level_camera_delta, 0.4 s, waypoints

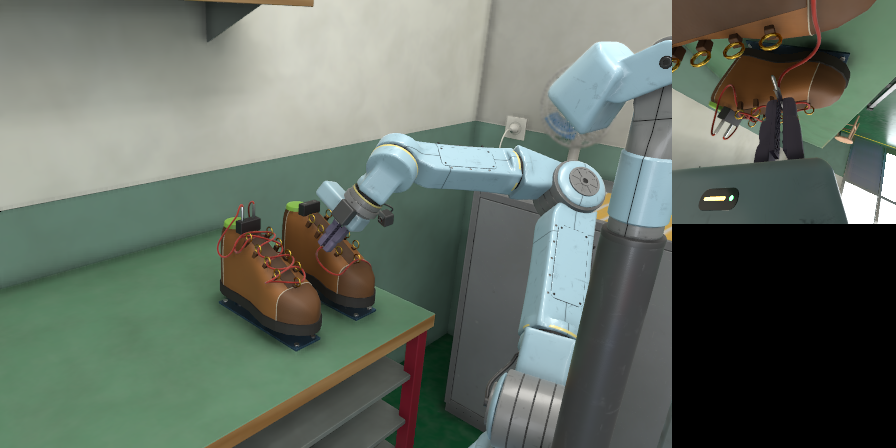R 6 403 957, -55 83 7, 64 48 -60, 5. Base. Camera 563, 2 36 93, 100 -5 0

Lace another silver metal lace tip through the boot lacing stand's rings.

R504513507499500501495 B500500500
